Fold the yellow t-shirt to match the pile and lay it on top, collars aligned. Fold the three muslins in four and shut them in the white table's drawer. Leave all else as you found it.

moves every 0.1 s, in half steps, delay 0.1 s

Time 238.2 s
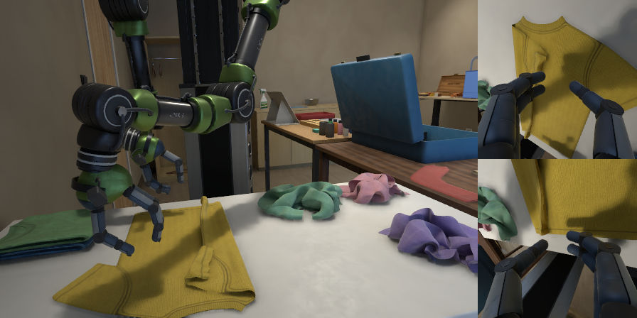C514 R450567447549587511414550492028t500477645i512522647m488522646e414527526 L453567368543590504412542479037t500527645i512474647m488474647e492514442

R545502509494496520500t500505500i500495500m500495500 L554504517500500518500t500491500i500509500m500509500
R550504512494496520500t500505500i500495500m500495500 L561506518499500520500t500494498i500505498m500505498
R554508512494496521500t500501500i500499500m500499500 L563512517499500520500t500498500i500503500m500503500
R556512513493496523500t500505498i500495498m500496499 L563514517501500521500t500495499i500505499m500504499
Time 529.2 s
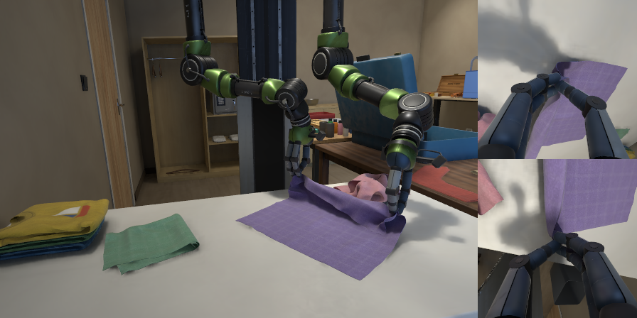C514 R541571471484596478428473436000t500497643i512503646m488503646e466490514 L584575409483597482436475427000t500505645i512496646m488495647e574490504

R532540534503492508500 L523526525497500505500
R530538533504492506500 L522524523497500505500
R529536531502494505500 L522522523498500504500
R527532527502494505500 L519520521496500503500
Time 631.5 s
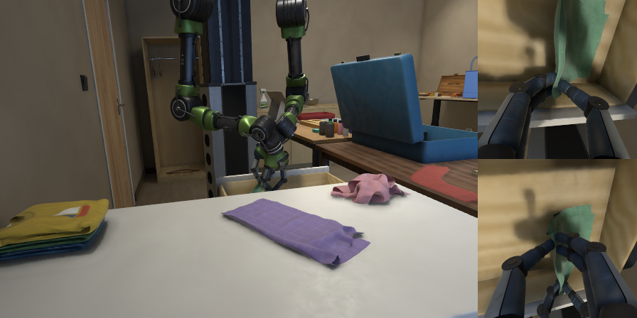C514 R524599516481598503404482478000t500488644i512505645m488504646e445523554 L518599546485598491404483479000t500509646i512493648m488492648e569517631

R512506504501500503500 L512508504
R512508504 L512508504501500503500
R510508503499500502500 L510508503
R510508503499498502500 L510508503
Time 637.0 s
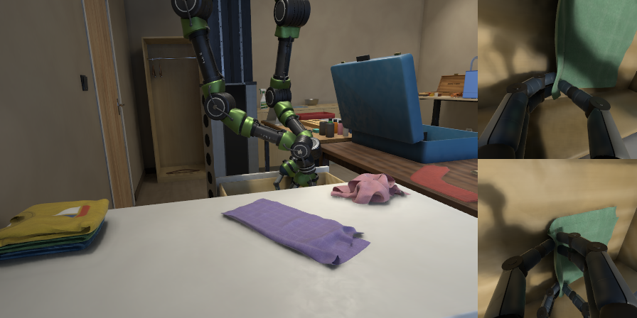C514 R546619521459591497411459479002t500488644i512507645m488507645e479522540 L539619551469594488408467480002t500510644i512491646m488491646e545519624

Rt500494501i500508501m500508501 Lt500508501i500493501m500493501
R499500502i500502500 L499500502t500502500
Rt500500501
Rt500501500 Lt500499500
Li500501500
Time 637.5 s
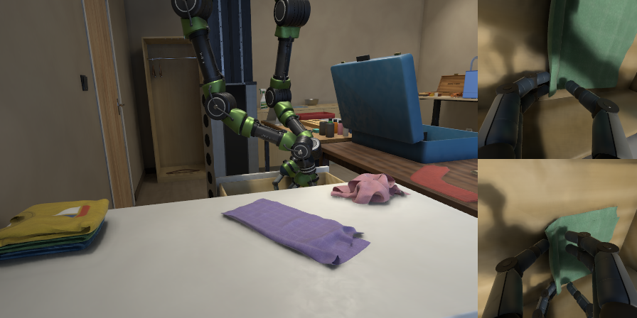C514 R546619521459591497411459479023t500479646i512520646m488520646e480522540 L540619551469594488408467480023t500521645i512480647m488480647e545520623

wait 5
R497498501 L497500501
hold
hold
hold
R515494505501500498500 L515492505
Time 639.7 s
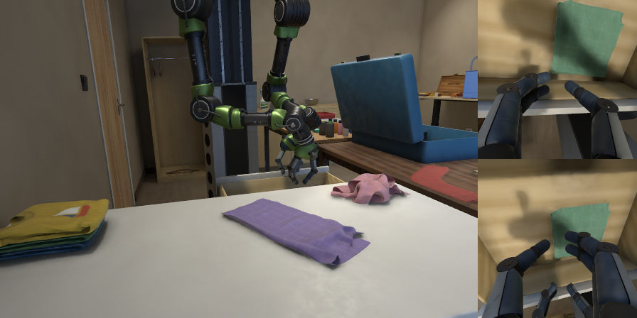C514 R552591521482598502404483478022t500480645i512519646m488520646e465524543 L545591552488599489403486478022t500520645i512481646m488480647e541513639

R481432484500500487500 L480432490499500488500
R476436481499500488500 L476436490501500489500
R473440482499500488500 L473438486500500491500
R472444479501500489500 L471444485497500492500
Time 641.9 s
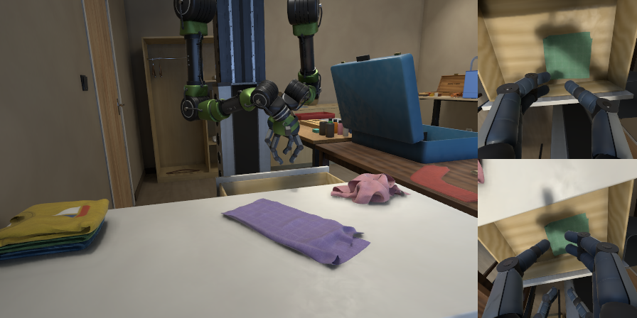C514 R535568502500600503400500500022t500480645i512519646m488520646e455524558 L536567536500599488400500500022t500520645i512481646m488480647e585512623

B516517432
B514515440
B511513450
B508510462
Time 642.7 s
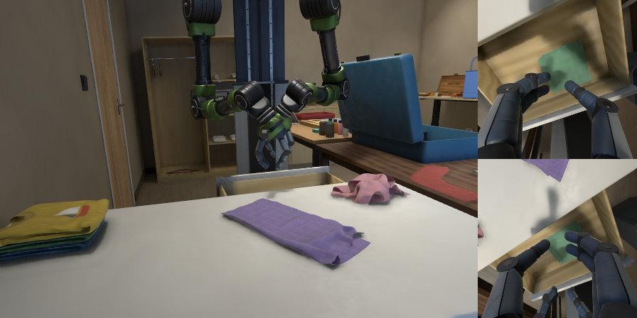C514 R523568490501600504404500528022t500480645i512519646m488520646e461524567 L533567523496599489404500528022t500520645i512481646m488480647e604512593

R503492481500502500500t500496500i500504500m500503500 L505494478500502500500t500504500i500496500m500497500
R507486459501504498500t500496500 L510488454500504500500
R512482441501506498500 L514484433502506501500
R510482431501508498500i500501500 L515482422502506501500
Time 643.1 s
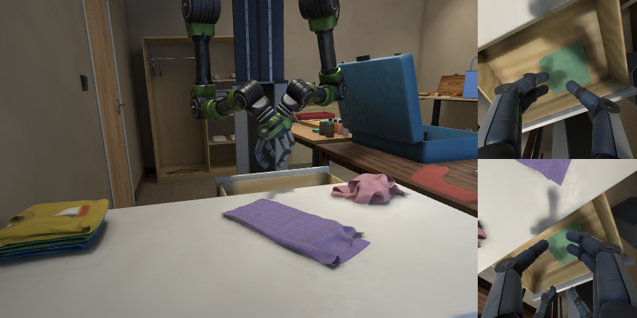C514 R523566488501600503404500529028t500477645i512522646m488522646e463524564 L533566520496599488404500529028t500523645i512478647m488478647e600514593

R510482427501508498500m500501500 L516482416500506500500m500499500
R510482424501508498500 L515484413500508500500
R508486423499510497500 L514488411500508500500
R505490420498512499500 L514492406499510497500
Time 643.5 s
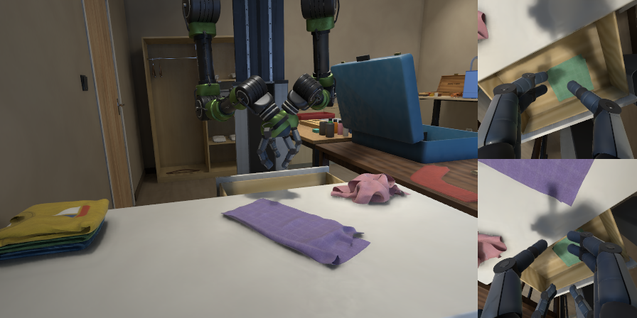C514 R525563474503600504406501533030t500476645i512523646m488523647e469524553 L536563505495599489406499533030t500524645i512477647m488477647e587519585

R500496417496516498500 L512496403498510495500
R494498411497520496500 L507498398495512493500
R483502410496522495500 L502500395494512490500
R476502407496524495500 L497502395492514489500
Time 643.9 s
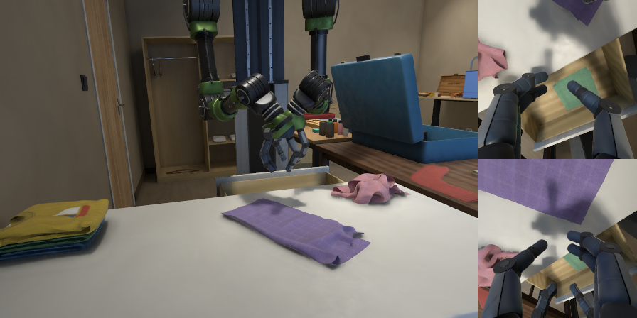C514 R526563459504600504409502542030t500476645i512523646m488523647e473522542 L538563488496599489408501539030t500524645i512477647m488477647e579523569

R469502408496524495500 L493504395492514489500
R466504408494524495500 L492504397492514489500
R466506413494524495500 L491506399493512492500
R468508417496522495500 L492506402493512492500
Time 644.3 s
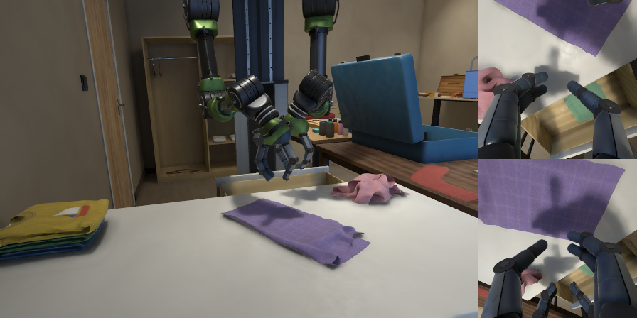C514 R521563442508600501417506555030t500476645i512523646m488523647e475520533 L538564468501599485412508546030t500524645i512477647m488477647e574524551

R473508421497522496500 L495508408495512493500
R477512426499524497500 L500512412497514496500
R482520435501524498500 L501520420502516501500
R485528441503524499500 L502528425507518504500
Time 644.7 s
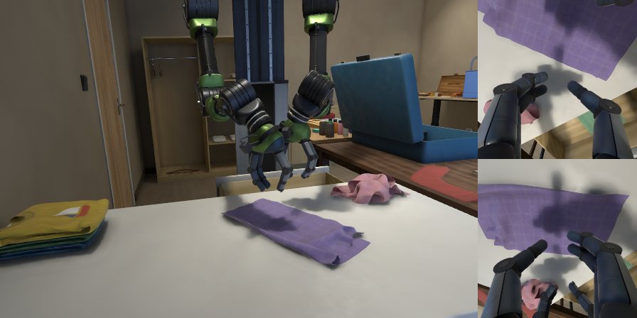C514 R516565427510599498425509566030t500476645i512523646m488523647e475516523 L537565451504598482416513553030t500524645i512477647m488477647e570521535

R489534447504522500500 L503534432509518505500
R490536454504520500500 L503534441509514505500
R492524471 L502524461504510505500
R497510489500506500500
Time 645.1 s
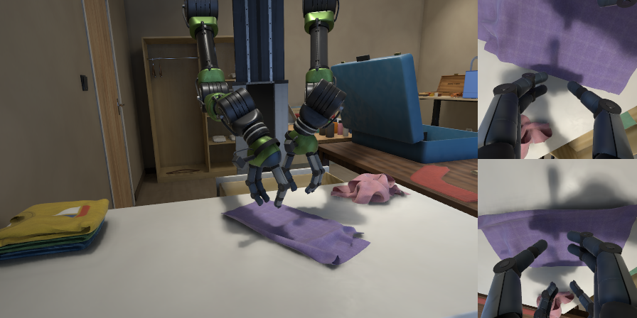C514 R514571416511599500435507576030t500476645i512523646m488523647e476512514 L538571438500599487422508562030t500524645i512477647m488477647e568516519

hold
hold
hold
hold
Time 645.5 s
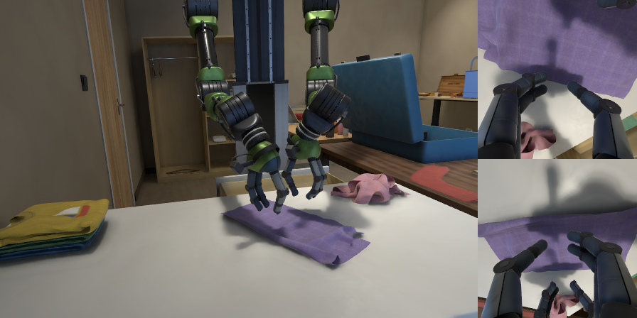C514 R514573415511599500438507578030t500476645i512523646m488523647e477511513 L538573435498599487423507564030t500524645i512477647m488477647e568515516

R498510490501500503500 L501510489504502500500
R497518483502500505500 L499518479507506499500
R497526479501502507500 L499526475509508500500
R499528484501502507500 L500528478509510500500
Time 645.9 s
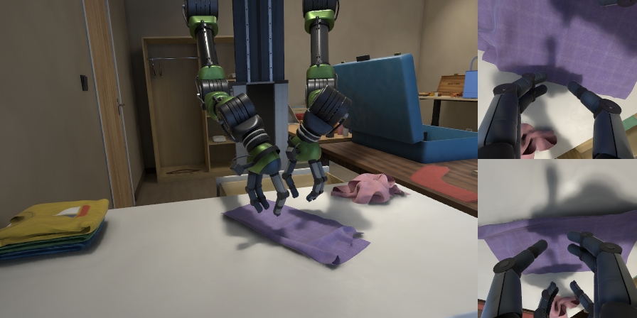C514 R513574413509600500437506578030t500476645i512523646m488523647e477510511 L538574434498599490424506565030t500524645i512477647m488477647e568513513

R500530491501500507500 L499530484509508500500
R500528496501500507500 L497528492509508500500
R500530500501500507500 L496530498507506499500
R501530503 L497530501505506498500
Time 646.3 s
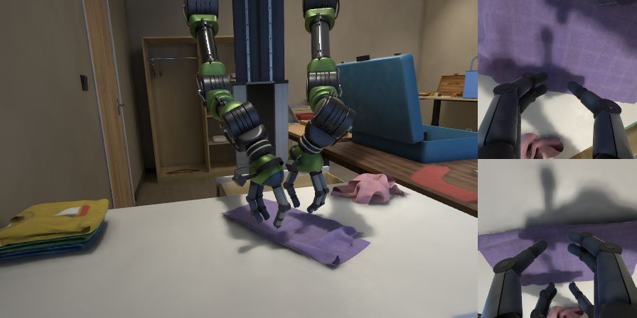C514 R513580411505600501438502578030t500476645i512523646m488523647e479507506 L537580430498600496428502569030t500524645i512477647m488477647e566508504

R503522504500500504500 L499522502
hold
hold
hold
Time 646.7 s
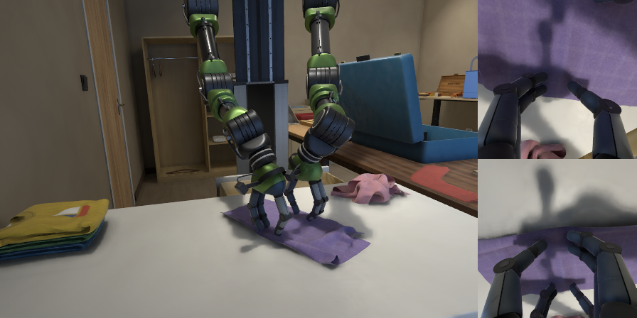C514 R514585411502600502438500578030t500476645i512523646m488523647e480505505 L537585430499600498430500571030t500524645i512477647m488477647e565505501

hold
hold
R499500502 L499500502
R499502502 L499502502
R499504502 L499504502
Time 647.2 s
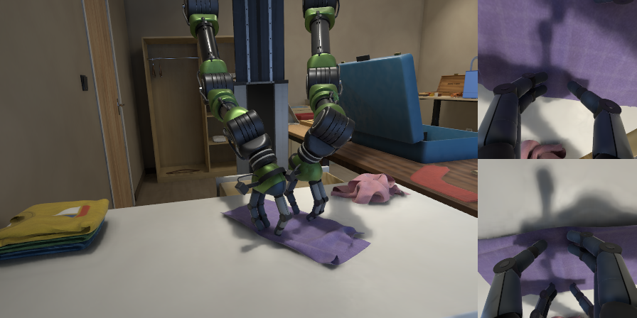C514 R513585411502600502438500578030t500476645i512523646m488523647e480505505 L537585430499600498430500571030t500524645i512477647m488477647e565505501

R499506502 L501504503
R499506502 L501504503
R499506502 L501506503
R500504504
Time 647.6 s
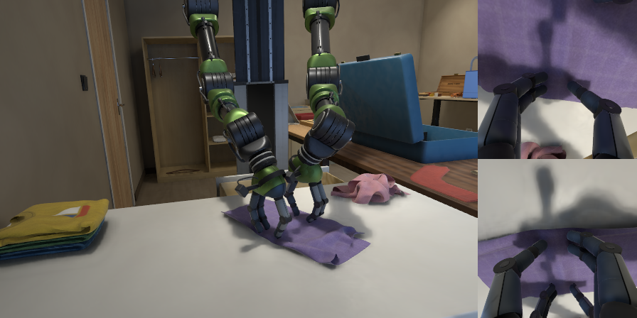C514 R513586411502600502438500578030t500476645i512523646m488523647e480505504 L537586430499600498430500571030t500524645i512477647m488477647e565505500

hold
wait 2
Rt500504500i500496500m500495500 Lt500496500i500505500m500505500
R500504504 L499504502
R500506504t500504500 Lt500496500i500505500
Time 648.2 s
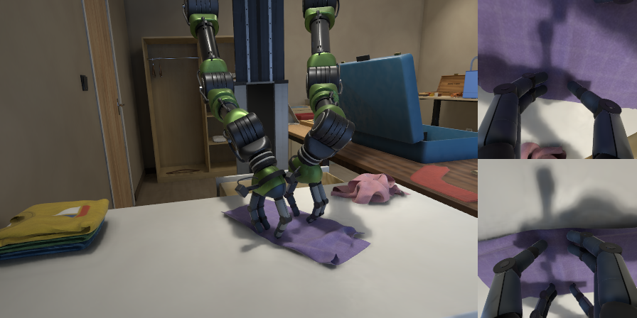C514 R513586411502600501438500578029t500477645i512522646m488522646e480505504 L537586430499600498430501571029t500523645i512478647m488478646e565504500

Rt500504500i500496500m500495500 Lt500496500i500505500m500504500
Rt500504500m500495500 Lt500496500i500505500m500504500
Rt500504500i500496500m500495500 Lt500496500i500505500m500504500
Rt500504500i500496500m500495500 Lt500496500i500505500m500504500
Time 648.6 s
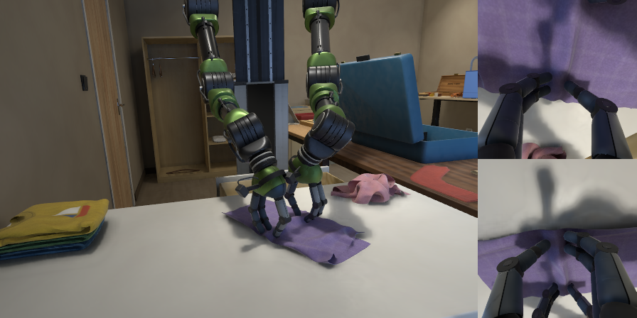C514 R514586411502600501438500578019t500481645i512518646m488517647e480505504 L537586430499600498430500571018t500518645i512484647m488483646e565504499

Rt500504500m500495500 L500504504t500496501i500505500m500504501
Rt500504501i500496501m500495500 Lt500496501i500505500m500504501
Rm500495500 Lt500495500i500506500m500504500
Rt500504500i500496500m500495500 Lt500494500i500506500m500506500
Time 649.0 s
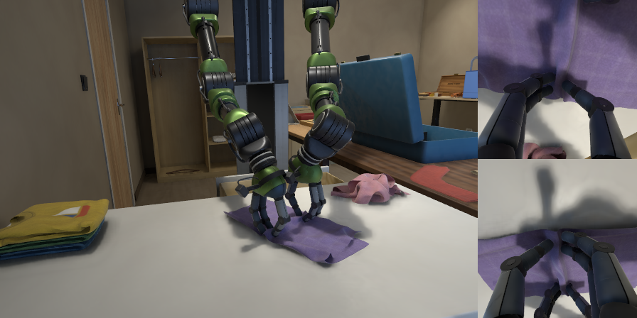C514 R514586411502600501438500578010t500486645i512514646m488511647e480505504 L537586430499600498430500571010t500515646i512489647m488487647e565504500

Rt500505500i500495500m500495500 Lt500494500i500506500m500506500
Rt500505500i500495500m500495500 Lt500494500i500507500m500505500
Rt500501500i500495500m500494500 Lt500499499i500507499m500506499
R497506505t500499500i500495500m500494500 Li500507499m500507499
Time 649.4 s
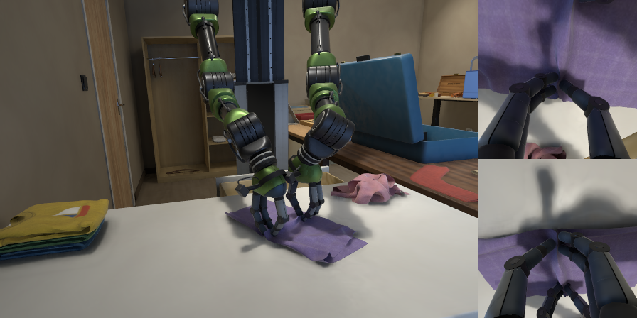C514 R514586410502600501438500578002t500489646i512510647m488507647e480504504 L537586430498600498430500571002t500511647i512493648m488492647e565504499

Ri500495500m500498499 Li500503498m500507499
Ri500494500 L502506505502500501500t500494497i500505497m500504498
Ri500494499 Lt500484493i500512494m500509495
Rt500506498i500496498m500495498 Lt500476488i500518491m500516491
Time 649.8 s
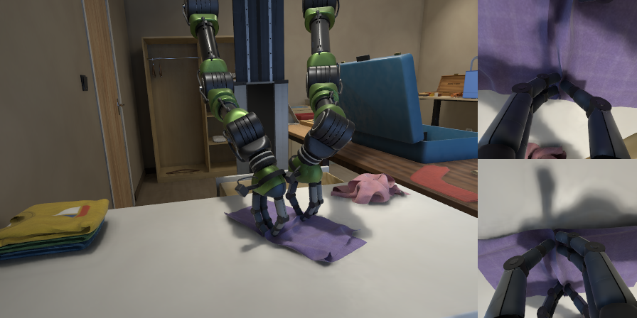C514 R513586411502600501438500578001t500487646i512505647m488505647e480505504 L537586430498600498430500571000t500513646i512496647m488496647e565504499

Rt500515493i500490495m500487495 Lt500474486i500520489m500518490
R498504504t500523488i500484491m500481491
R498504504t500525486i500482490m500480490
hold
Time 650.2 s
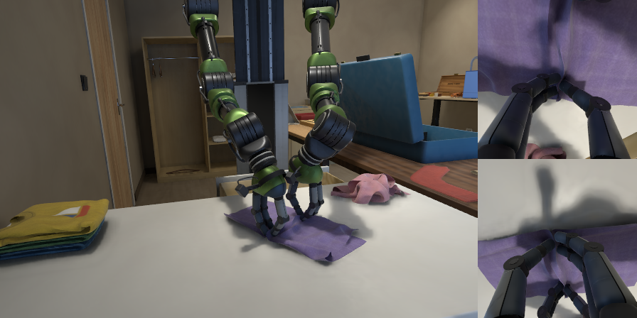C514 R514586411502600501438500578000t500488645i512504646m488504647e480505504 L537586430498600498430500571000t500511645i512497647m488496646e565504499

R498506504 L500506504
Rt500524487
hold
hold
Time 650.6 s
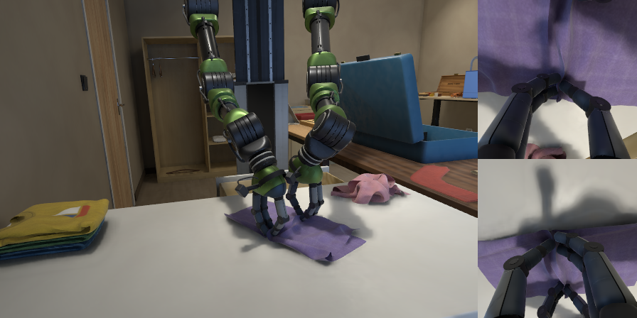C514 R514586411502600501438500578000t500488645i512504646m488504647e480505504 L537586430498600498430500571000t500511645i512497647m488496646e565504499

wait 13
R498494504501500498500 L502494505498498499500
R497482505 L501482507
R497470505500500496500 L501472507496496498500
R500462504 L501464507496496500500
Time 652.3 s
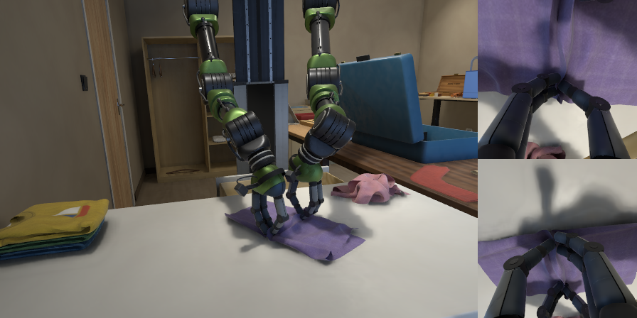C514 R513585411503600502438500578000t500489645i512504646m488504647e480505505 L537585430498600497429500570000t500510645i512497647m488497646e566505501

R499462506500500496500 L501464507494496499500
R498462504 L501462507496496500500
R498464504500500496500 L500464504496496500500
R499466502 L500466504496496500500
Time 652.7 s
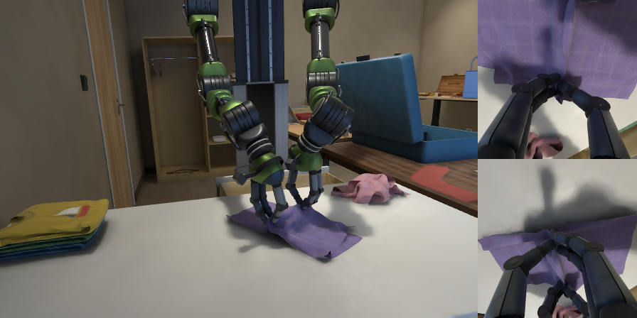C514 R513578411505600502438502578000t500489645i512504646m488504646e479507507 L537578430499600494427503568000t500510645i512497647m488497646e566509506

R499478502 L501478503
R499488502
hold
hold
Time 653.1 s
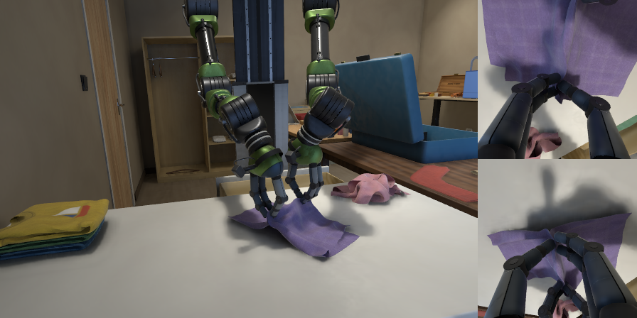C514 R513574411506600502438503578000t500489645i512504646m488504646e478508508 L537575430499600492426504567000t500510645i512497647m488497646e567510508

R499498502
R499492502e500490496 L501492503e499490497
R499478502e500478496 L500478504e499478497
R499462502e500462496 L500462504e499462497
R499448502e500452496 L498450504e500452496
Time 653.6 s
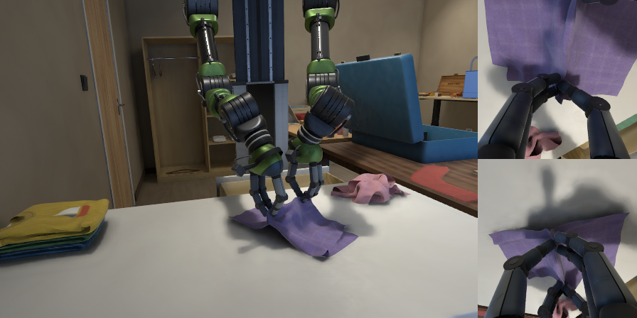C514 R513573411506600502438503578000t500489645i512504646m488504646e478507508 L537573430499600492426504567000t500510645i512497647m488497646e567509508

R499438502e499448497 L501438503e500448496
R499440502e499448497 L501440503e500448496
R499446502e500448496 L501446503e500448496
R499450502e500448496 L499452502e498448495
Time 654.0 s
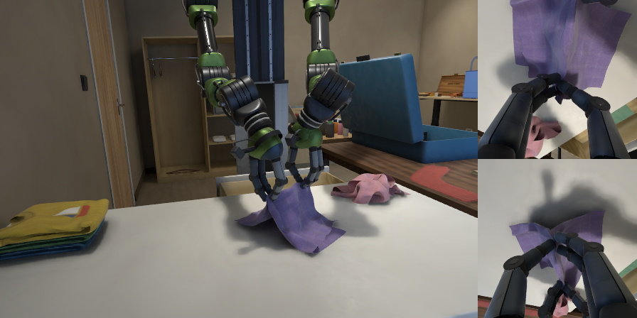C514 R513563411506600502438503578000t500489645i512504646m488504646e478499508 L537563430499600492426504567000t500509645i512497647m488497646e567501508

R499450502e500448496 L499450502e498448495
R499448502e500448496 L501450503e500448496
R499450502e500448496 L501450503e500448496
R499452502e500448496 L501452503e500448496
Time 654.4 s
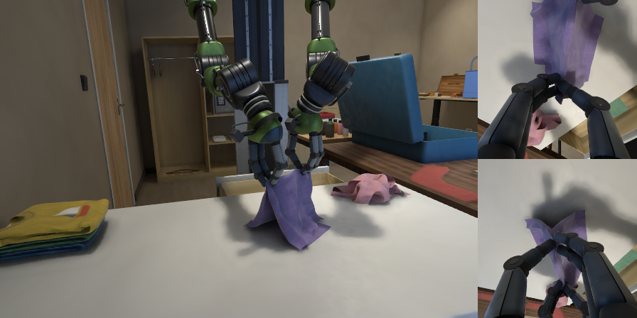C514 R513554411506600502438503578000t500489645i512504646m488504646e478490508 L537555430499600492426504567000t500509645i512497647m488497646e567492508

R499452502e500448496 L501452503e498448495
R499450502e500448496 L501452503e500448496
R499450502e500448496 L501450503e500448496
R499456502e500448496 L500454504e498448495
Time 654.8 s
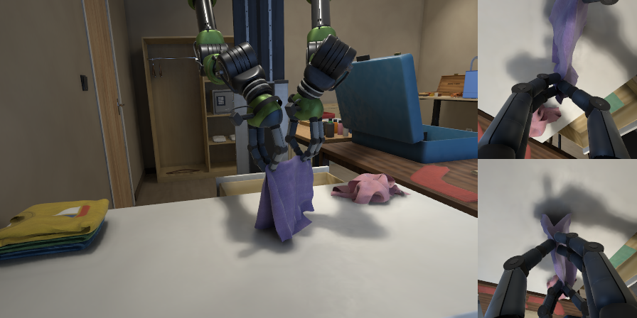C514 R513546411506600502438503578000t500489645i512504646m488504647e478481508 L537546430499600492426504567000t500509645i512497647m488497646e567483508

R499466502e501450494 L500466504e498450495
hold
hold
hold
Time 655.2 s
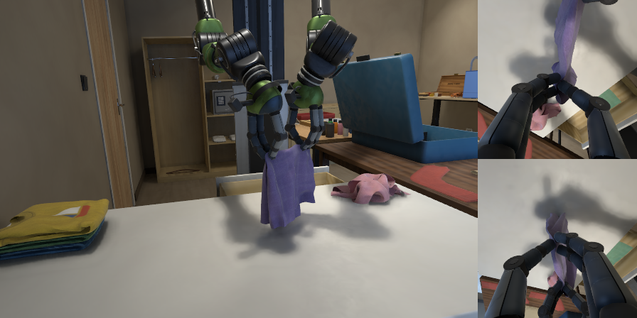C514 R513540411506600502438503578000t500489645i512504646m488504647e478473508 L537540431499600492426504567000t500509645i512497647m488497646e567475508

L499496502
hold
hold
hold
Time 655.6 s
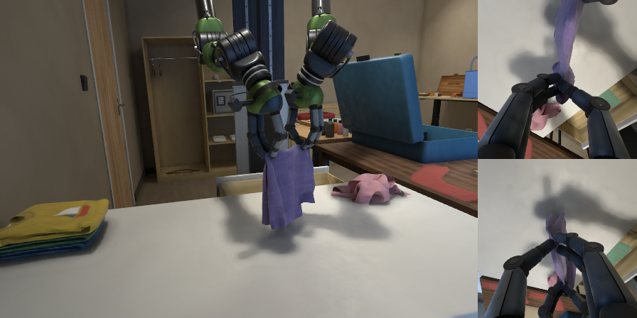C514 R513540411506600502438503578000t500489645i512504646m488504647e478473508 L537540430499600492426504567000t500509645i512497647m488497646e567475508

hold
hold
hold
hold
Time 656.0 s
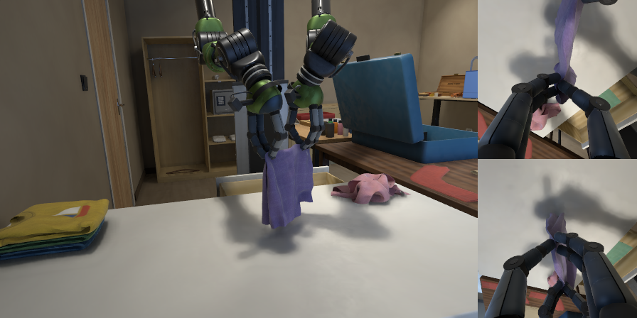C514 R513540411506600502438503578000t500489645i512504646m488504647e478473508 L537540431499600492426504567000t500509645i512497647m488497646e567475508

hold
L501498503
hold
hold
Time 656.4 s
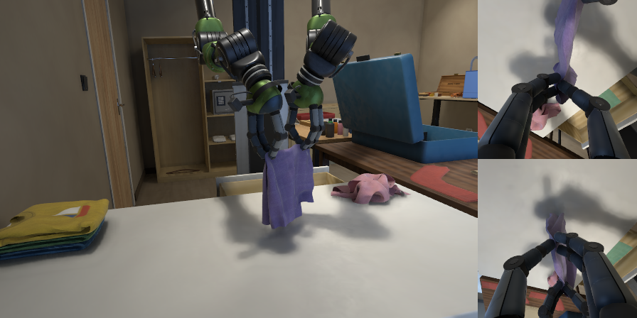C514 R513540411506600502438503578000t500489645i512504646m488504647e478473508 L537540430499600492426504567000t500509645i512497647m488497646e567475508

hold
hold
hold
hold
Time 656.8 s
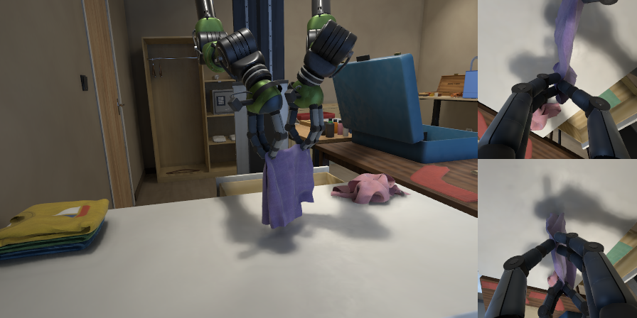C514 R513540411506600502438503578000t500489645i512504646m488504647e478473508 L537540430499600492426504567000t500509645i512497647m488497646e567475508

hold
R504494518499496497500 L502494523498496499500
R510492537499490497500 L502492544496492500500
R515490550500486500500 L504492563495488502500
R516488557500486500500 L505490570495488502500
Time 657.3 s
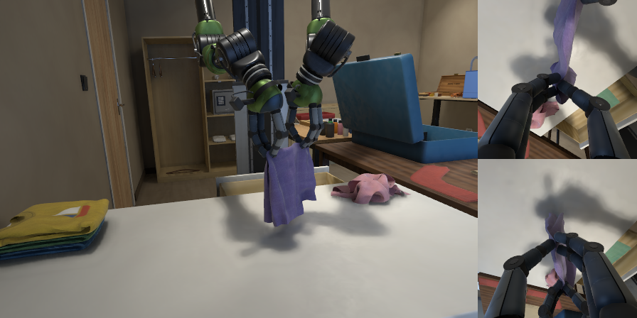C514 R514539415507600502435504576000t500489645i512504646m488504646e478475511 L537539435499600491424505565000t500509645i512497647m488497646e567478512

R518490561500484500500 L507490573495488502500
R520494562501484498500 L507492575495486502500
R522496563501484498500 L507496578496486503500
R523498565503484499500 L508498581501488503500
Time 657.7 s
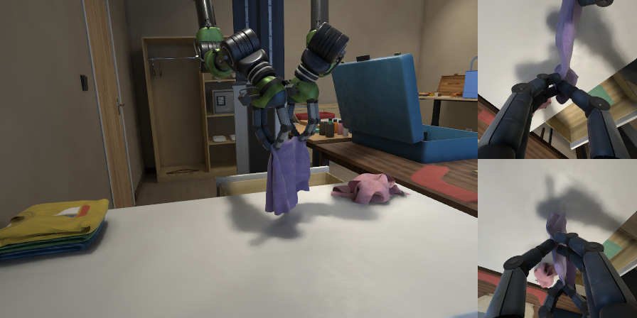C514 R518538425507600502428504569000t500489645i512504646m488504646e477479519 L539538447499599487419506558000t500509645i512497647m488497646e570484527

R524498571502482501500 L509500583503488504500
R525498574502482501500 L511500584504488505500
R526498576502482501500 L514498588504488506500
R527500579502482501500 L513498590504488506500
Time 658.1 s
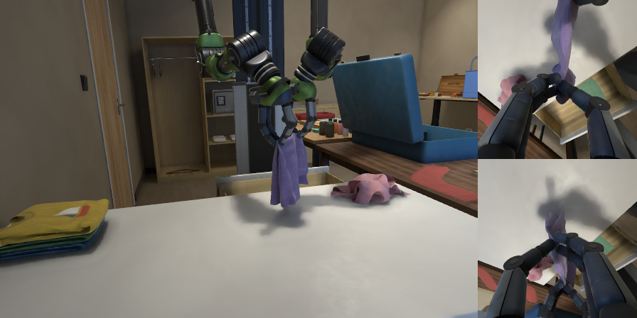C514 R522538438507600504421503561000t500489645i512504646m488504646e476483527 L540538462497599488414504552000t500509645i512497647m488497646e573488542

R529500580503482499500 L513498590505488507500
R528500582503482499500 L512500591506488505500
R526498581503482499500 L512500591504488505500
R523500582502482501500 L510500590503490504500
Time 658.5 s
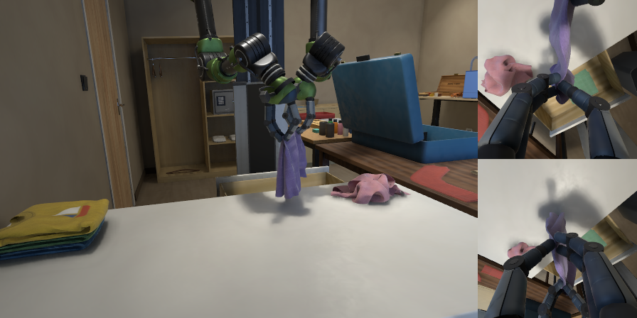C514 R527538452506600506414502552000t500489645i512504646m488504646e475486536 L543538478494599491411499545000t500509645i512497647m488497646e576489558

R522500581502482501500 L508500590502490501500
R520502580502484501500 L508502590500490500500
R521502578502486501500 L507504587498490499500
R519504577502486501500 L506504584498490499500
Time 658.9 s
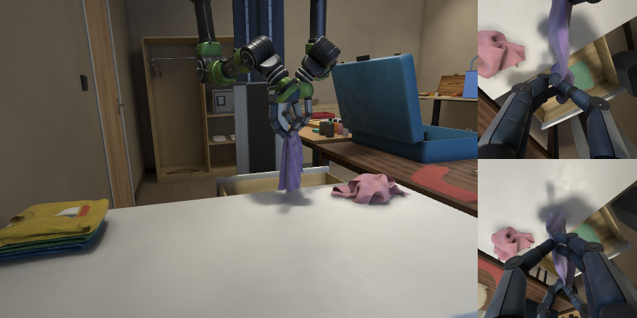C514 R531538466505600507409501542000t500489645i512504646m488504646e473488545 L544538494494599491408498539000t500509645i512497647m488497646e579487575

R516504573502488501500 L506504581498492499500
R515506573503488499500 L505504579498492499500
R515506568503488499500 L503506573498492499500
R514506565500488500500 L503506569498492499500
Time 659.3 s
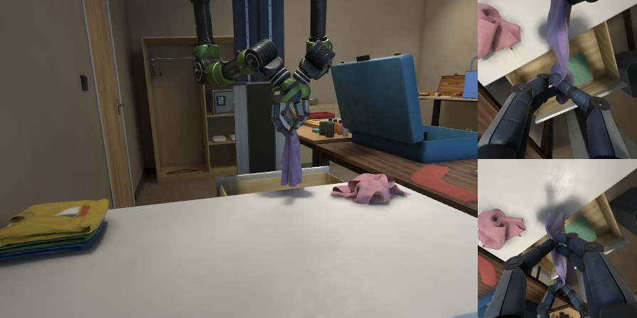C514 R534539480504600508406501535000t500489645i512503646m488504646e470489553 L545539508495599489406499534000t500509645i512497647m488497646e583483590

R511506562500490500500 L504506567500494500500
R509504556500490500500 L503504560500494500500
R505504539 L501504541
hold
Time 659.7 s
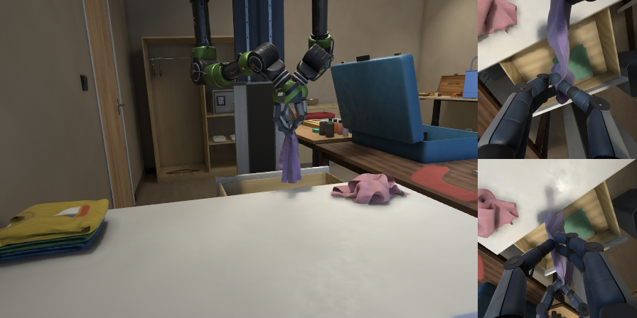C514 R536540490503600508404500528000t500489645i512504646m488504646e466489559 L546540519496599489405499530000t500509645i512497647m488497646e589477602

hold
hold
hold
hold
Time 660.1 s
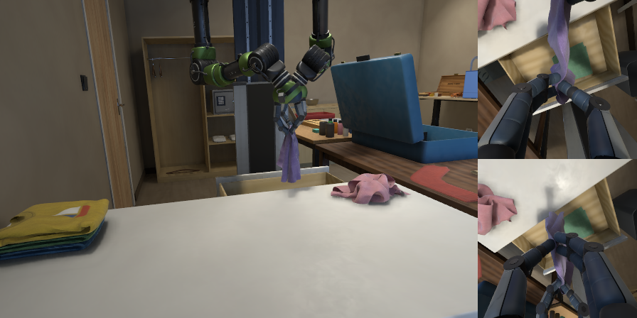C514 R536540491503600509404500528000t500489645i512504646m488504646e465489560 L546540520496599489404499529000t500509645i512497647m488497646e590476603

hold
B499500503
B497502512
B495505527
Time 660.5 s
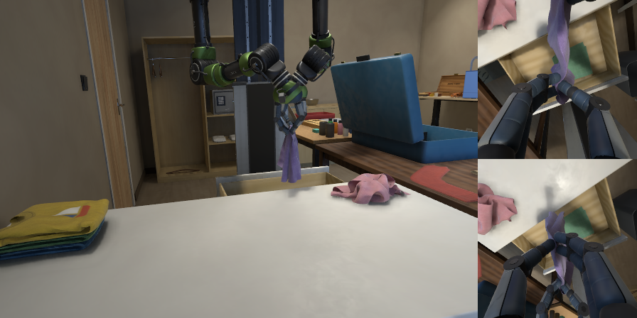C514 R537540492503600509404500527000t500489645i512504646m488504646e465489560 L546540521496599489404499529000t500509645i512497647m488497646e590476604

B492507541
B488509553
B486510563
L501498507498500499500 B485511570
